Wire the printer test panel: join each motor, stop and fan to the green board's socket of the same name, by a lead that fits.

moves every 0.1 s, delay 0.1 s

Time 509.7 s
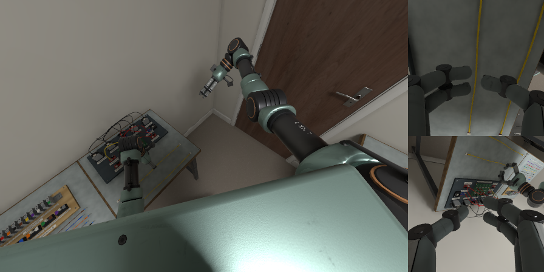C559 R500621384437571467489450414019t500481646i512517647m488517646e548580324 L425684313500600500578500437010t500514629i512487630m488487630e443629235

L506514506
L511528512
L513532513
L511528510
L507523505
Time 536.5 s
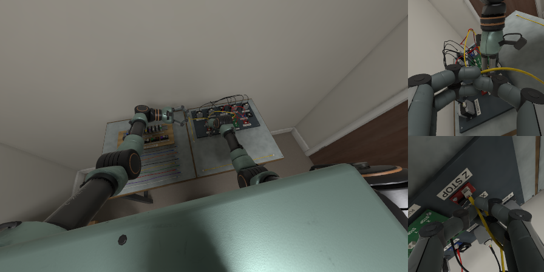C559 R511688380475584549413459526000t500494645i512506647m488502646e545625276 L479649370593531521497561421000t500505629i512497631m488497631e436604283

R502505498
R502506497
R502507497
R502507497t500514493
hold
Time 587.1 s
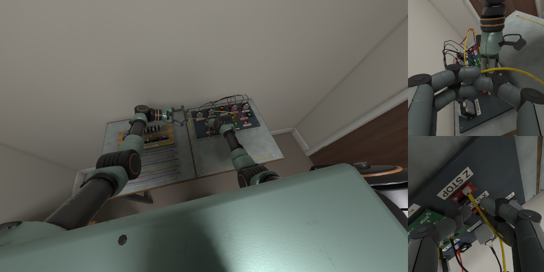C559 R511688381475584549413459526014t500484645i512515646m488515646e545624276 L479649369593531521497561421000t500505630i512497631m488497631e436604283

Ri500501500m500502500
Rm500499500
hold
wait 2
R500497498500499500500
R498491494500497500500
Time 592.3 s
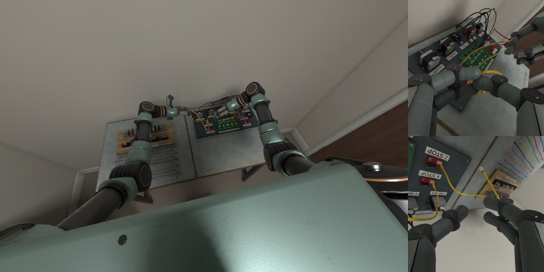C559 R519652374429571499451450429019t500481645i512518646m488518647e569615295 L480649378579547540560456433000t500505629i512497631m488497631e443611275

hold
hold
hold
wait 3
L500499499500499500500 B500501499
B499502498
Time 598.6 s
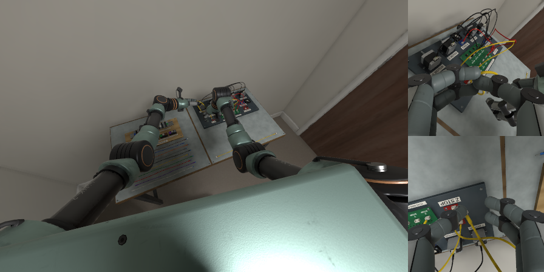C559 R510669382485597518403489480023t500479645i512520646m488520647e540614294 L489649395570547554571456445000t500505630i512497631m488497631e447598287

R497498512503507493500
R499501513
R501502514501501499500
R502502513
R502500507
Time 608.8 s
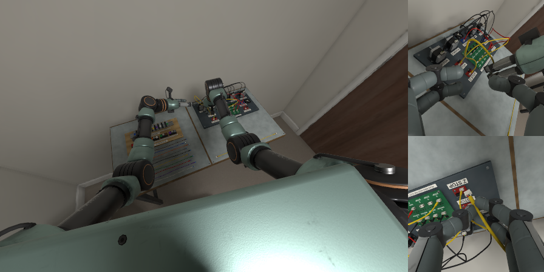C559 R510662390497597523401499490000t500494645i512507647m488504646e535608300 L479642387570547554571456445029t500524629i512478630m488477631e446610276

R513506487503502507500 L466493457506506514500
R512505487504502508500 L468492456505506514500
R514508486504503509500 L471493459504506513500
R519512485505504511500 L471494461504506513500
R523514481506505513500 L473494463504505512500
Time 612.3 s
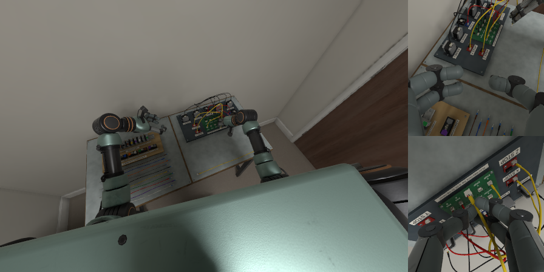C559 R528671372463583541408461498000t500494645i512507647m488504646e567627270 L449636348554567551568500427029t500524629i512478630m488477631e433626246

hold
hold
hold
hold
hold
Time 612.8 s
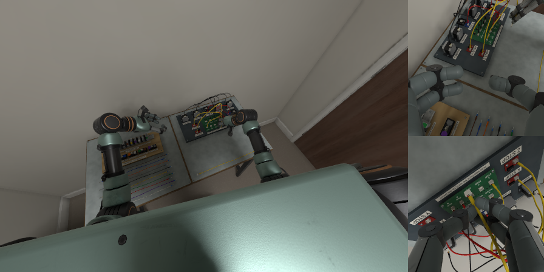C559 R528671371463583541408460498000t500494645i512507647m488504646e566627269 L449636348554567551568500427029t500524629i512478630m488477631e432626246

hold
R499507503500497500500
R499514507500494500500
R498517508500493500500
R498516508501493500500
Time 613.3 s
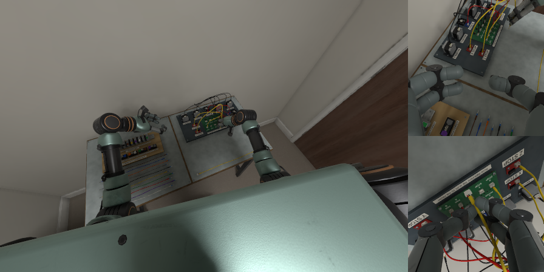C559 R527675373461583539408461493000t500494645i512507647m488504646e566626272 L449636348554567551568500427029t500524629i512478630m488477631e433626246

R498515508501494500500
R498512510501495500500
R496508514500497500500
R494505517
R492503518
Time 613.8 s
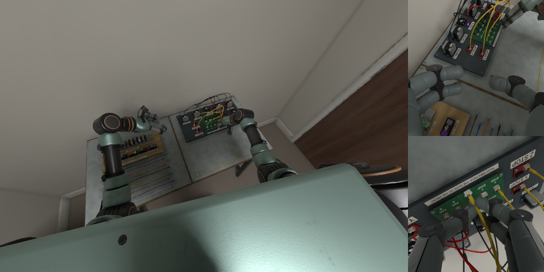C559 R525682380458583536409460485000t500494645i512507647m488504646e564624279 L449636348554567551568500427029t500524629i512478630m488477631e433626246

R492502517
R493500515
R494499511
R495499508
R496499506
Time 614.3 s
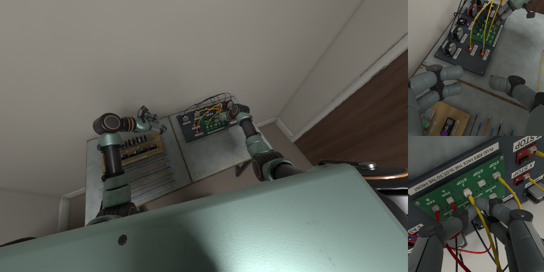C559 R522683387458583536409461485000t500494645i512507647m488504646e559620288 L449636348554567551568500427029t500524629i512478630m488477631e433626246

R497499507
R498499506
hold
hold
R500499498
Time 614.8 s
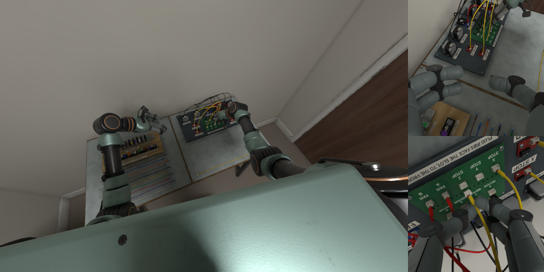C559 R521683390458583536409461485000t500494645i512507647m488504646e557618292 L449636348554567551568500427029t500524629i512478630m488477631e433626245

hold
hold
hold
R500499500
R500499501
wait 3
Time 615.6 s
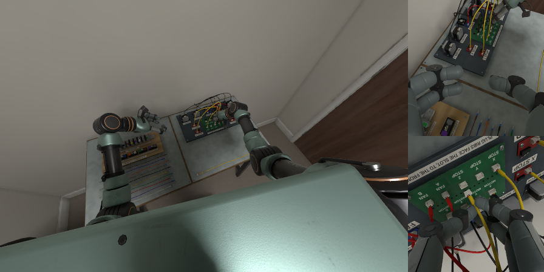C559 R521684391458583536409461485000t500494645i512507647m488504646e557618292 L449636348554567551568500427029t500524629i512478630m488477631e433626245

R500502498501503500500
R500505497501506500500
R500506496500505500500
R501504498
R500503499
R500503499
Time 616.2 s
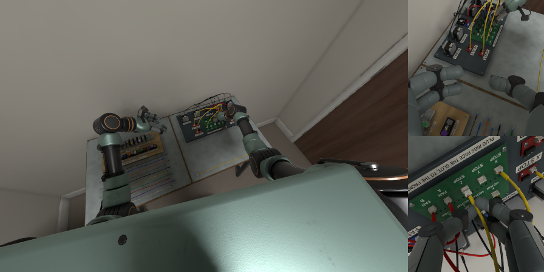C559 R521686390460583539409461491000t500494645i512507647m488504646e556619291 L449636348554567551568500427029t500524629i512478630m488477631e433626246

hold
hold
hold
R501502499t500506498i500494498m500496499
R502503499t500510495i500491496m500493497
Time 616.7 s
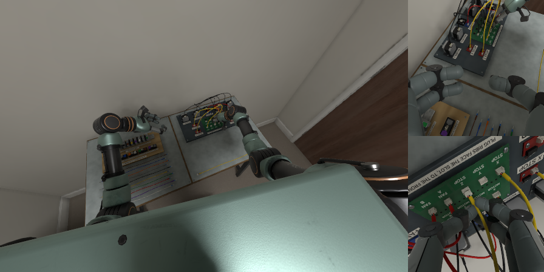C559 R521687390460583539409461490000t500494645i512507647m488504646e556618291 L449636348554567551568500427029t500524629i512478630m488477631e433626246

R502504499t500513493i500488494m500490495
R502505499t500514492i500486494m500490495
R502506498
R503506498
hold
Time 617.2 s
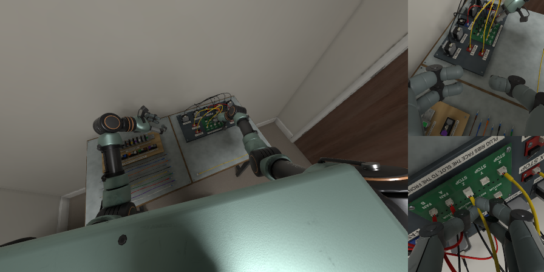C559 R521688391460583539409460490000t500496644i512507647m488502645e556618292 L449636348554567551568500427029t500524629i512478630m488477631e433626246

R502505498
hold
hold
Rt500516491i500484492m500488494
Rt500517491i500483492m500487494
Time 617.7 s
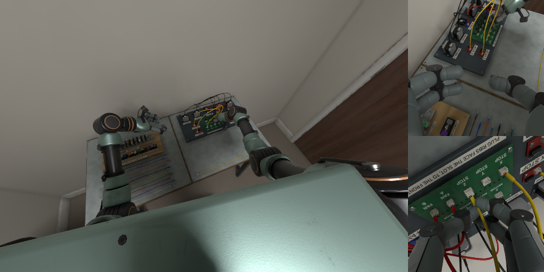C559 R521688391460583539409460490000t500497644i512507647m488502645e557618293 L449636348554567551568500427029t500524629i512478630m488477631e433626246

R501506497
R501508497
R502509497
R502510497i500482492
hold
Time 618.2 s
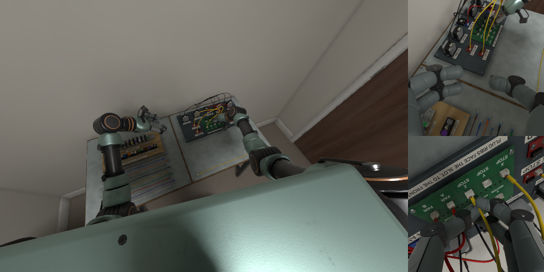C559 R521689391460583539409460490000t500498643i512507647m488502645e557618293 L449636348554567551568500427029t500524629i512478630m488477631e433626246

Rm500487493
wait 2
R501503497t500513493i500484494m500490495
R501498498t500510495i500486495m500492496
R500496498t500509495i500488495m500493496
R500495499t500508496i500489495m500494497
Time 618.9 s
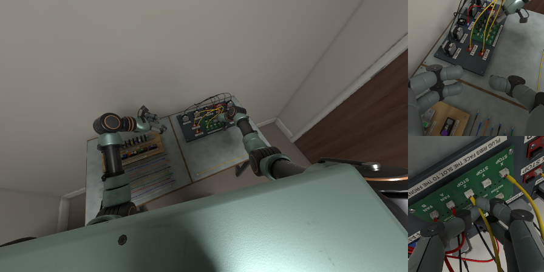C559 R521689391460583539409460490000t500497644i512507647m488502645e556618292 L449636348554567551568500427029t500524629i512478630m488477631e433626246

R500495499t500506497i500491496m500495498
Rt500503499i500494498m500498500
Rt500504498m500497499
Ri500493497
Rt500504498i500494497m500497498
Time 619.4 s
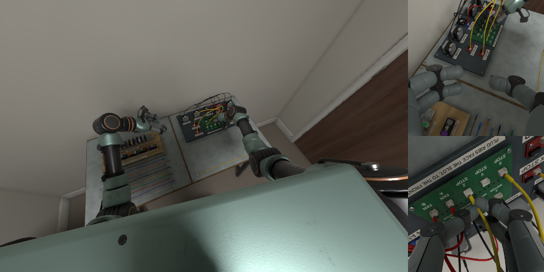C559 R521688390460583539409461490000t500496645i512506647m488503646e556618291 L449636348554567551568500427029t500524629i512478630m488477631e433626245

Rt500499499i500498498m500501499
Rt500492500i500506499m500509500
Rt500487501i500511500m500514501
Rt500487501i500511500
Ri500509500
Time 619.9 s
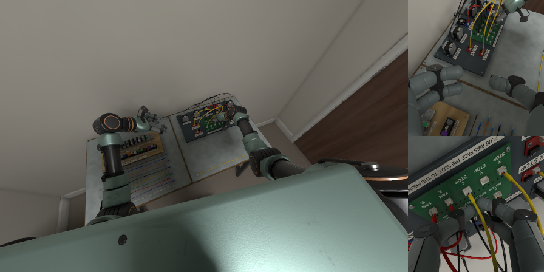C559 R521687391460583539409461490007t500487645i512512647m488511646e556618291 L449636348554567551568500427029t500524629i512478630m488477631e433626245

R500500498t500496500i500504500
Rt500499500i500501500
Rm500501500
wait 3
R500498497
R500496490500497500500
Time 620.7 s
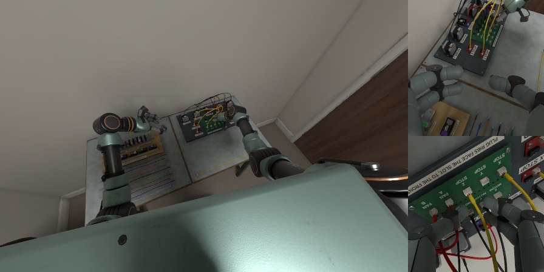C559 R521687390460583539409461490019t500481646i512517647m488517647e556618291 L449636348554567551568500427029t500524629i512478630m488477631e433626246

R500492483500494500500
R500490479500493500500
R501488477500493500500
R501485477500493500500
R501482477500493500500
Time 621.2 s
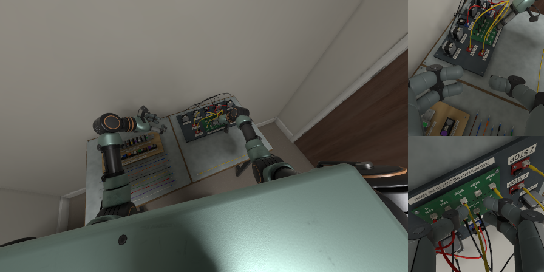C559 R521683381457583534410461481019t500481646i512517647m488517647e559622284 L449636348554567551568500427029t500524629i512478630m488477631e433626246

R501479477500493500500
R501477478500493500500
R501474483500495501500
R500471489500496501500
R500470493
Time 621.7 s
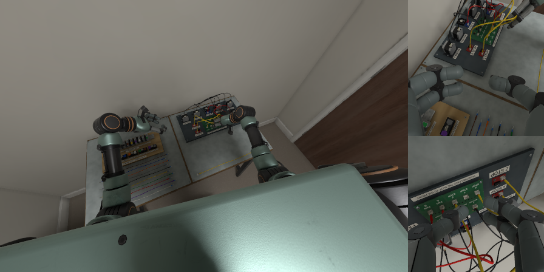C559 R521672372453583530412461472019t500481646i512517647m488517647e564625276 L449636348554567551568500427029t500524629i512478630m488477631e433626246

R500468495500498500500
R501469494500498500500
R501470493500498500500
R501481494
R500493497
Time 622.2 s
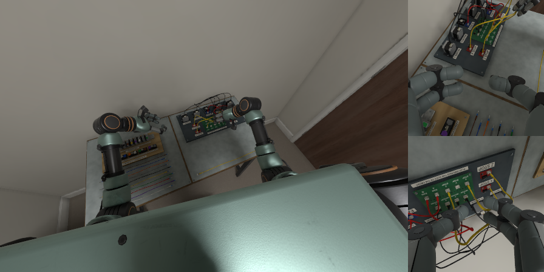C559 R522657369452583528413461469019t500481646i512517647m488517647e567625276 L449636348554567551568500427029t500524629i512478630m488477631e433626246

hold
hold
hold
hold
hold
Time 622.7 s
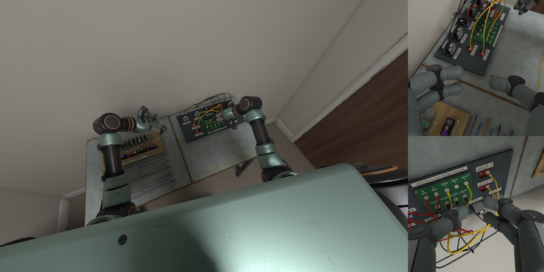C559 R522656368452583528414461469019t500481646i512517647m488517647e567625276 L449636348554567551568500427029t500524629i512478630m488477631e433626246

hold
hold
R500479500 Lt500497500i500504501m500504500
R499461502500498500500 L499502498499500501500t500496500m500505500
R496462511499492499500 L494517493495499505500t500496500i500505500m500505500
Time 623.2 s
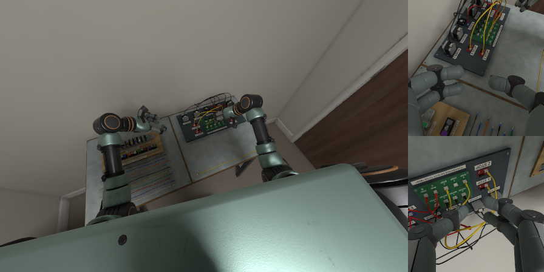C559 R521651369452583528414460469019t500481646i512517647m488517647e567625277 L449636348554567551568500427027t500523630i512479631m488479631e433626246

R493478519498486498500 L488532488491497509500t500496500i500505500m500505500
R490488524497482499500 L485539485489496511500i500505500m500505500
R488492522498481500500 L484539483489497512500t500497500i500504500
R488493518498482501500 L485535481489498511500t500497500i500503500m500503500
R488491514499482502500 L486533479489498511500t500496500
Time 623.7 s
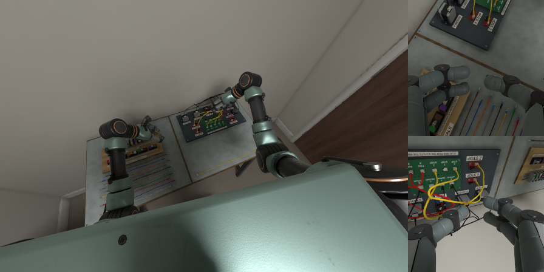C559 R517642378448584511424460448019t500481646i512517647m488517647e563616294 L442654341540582541571500430015t500518630i512485631m488485631e435627243

R487489511499482503500 L486530478489498511500t500498498i500503499m500503499
R487487509499482503500 L486528478490498511500t500498500i500501500m500501500
R486485508500483504500 L487526478490498510500
R486484506500483505500 L487524478490498509500i500499500m500499500
R486482504500483505500 L487524476489499510500
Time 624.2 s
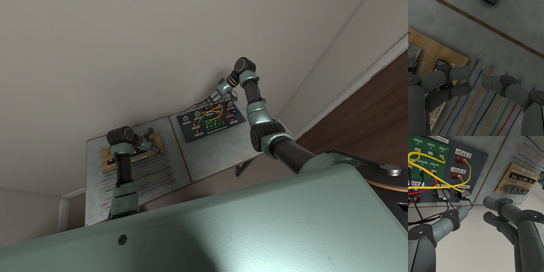C559 R510636384442581492447455428019t500481646i512517647m488517647e556604309 L435669330523594525574500432010t500514630i512487630m488487631e438628239

R486480501500483505500 L487522476489499510500
R486478499500483506500 L488520476490499509500
R487477497500484507500 L488518475490499509500
R488476496501485508500 L489516475490500509500
R488477495501485508500 L490514476491500508500
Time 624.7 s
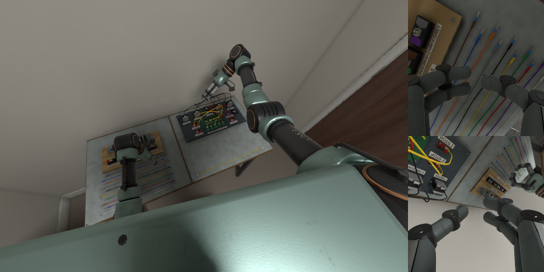C559 R503626384438574474476451416019t500481646i512517647m488517647e551589319 L428680318506600507575500434011t500514630i512487630m488487630e441629236

R493485495501490505500 L494508485494500505500
R497493497 L497503493
hold
hold
hold
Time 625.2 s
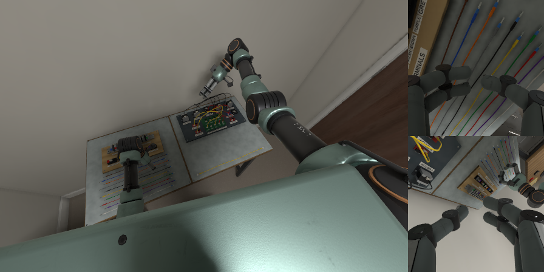C559 R500621383437571467489450414019t500481646i512517647m488517647e548582323 L425684312500600500575500434011t500514630i512487630m488487630e443629235

hold
R500499497 L500500500
hold
R500499497 L500500500
hold
hold
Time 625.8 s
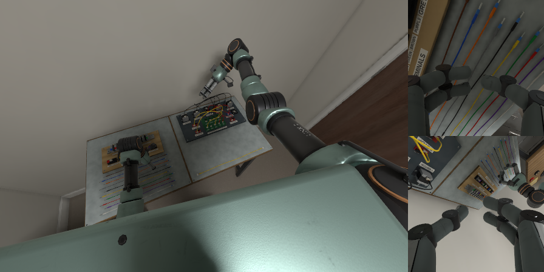C559 R500621383437571468489451414019t500481646i512517647m488517647e548582323 L425684313500600500575500434011t500514630i512487630m488487630e443629235

hold
B500497498
B498489491
B496478481
B494465470
B492454461
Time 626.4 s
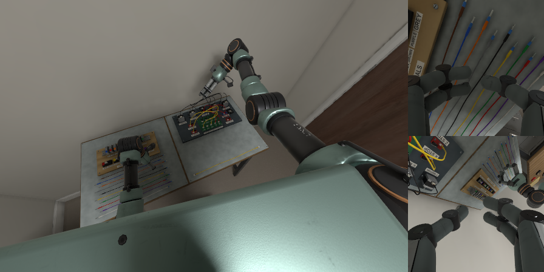C559 R501621383438571467488451414019t500481646i512517647m488517647e549582323 L427685313501600500575499434011t500514630i512487630m488487630e444629234

B490446454
B488438447
B488435444
B487432441
B487433441
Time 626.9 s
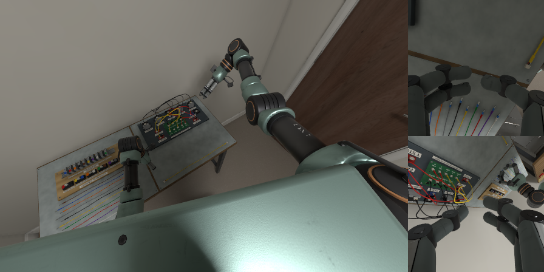C559 R500621383438571467489450414019t500481646i512517647m488517647e543583322 L425684312500600500575500434011t500514630i512487630m488487630e439629233

R501498497 B487436443
B488442449
B490447454
B492456462
B494466470
